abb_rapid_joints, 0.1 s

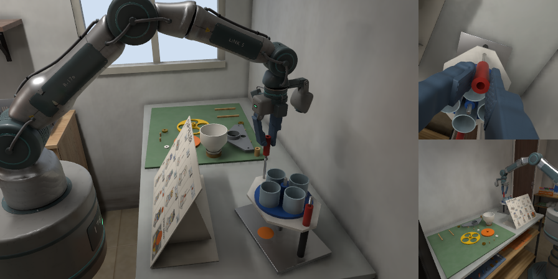R joints -4 44 70 1 66 80, 700 47 269, 0 2 -100, 97 23 0, 18. Torso joints 243. Base. Camera 406 -735 733, 12 86 -49, 99 -15 -1
MoveAbsJ [-3.6,43.7,70.1,1.3,66.1,79.7], vmax, fine, tool0;
g_MoveTo 17.7;
Set_torso [243.4];
Set_base [0.0,0.0,0.0];

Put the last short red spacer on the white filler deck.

MoveAbsJ [-3.7,44.0,70.3,1.3,65.6,79.7], vmax, fine, tool0;
g_MoveTo 0.0;
Set_base [0.0,-0.1,0.0];
